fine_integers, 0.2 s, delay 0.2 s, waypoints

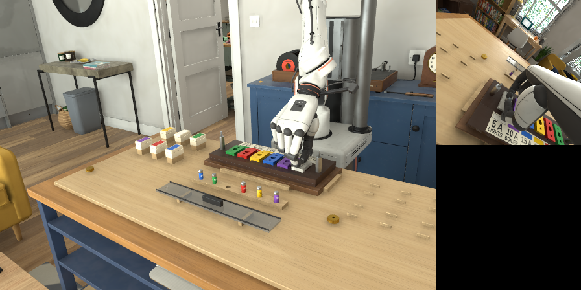R 500 181 898, 4 0 -100, 100 0 4, 0, tips 23 52 153, 26 79 156, 9 64 89, -14 61 80, -31 59 73. Base. Camera 1372 619 1358, -71 -60 -37, -62 78 -7
50004,18144,89781,21992,22054,427,0,2344,5163,15336,2650,7895,15596,913,6383,8910,-1423,6129,7975,-3145,5912,7254,0,0,0

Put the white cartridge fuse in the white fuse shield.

49893,18330,89847,22010,22094,288,224,2296,4861,15339,2585,8156,15628,911,6387,8903,-1439,6160,7948,-3094,5906,7251,-35,8,3
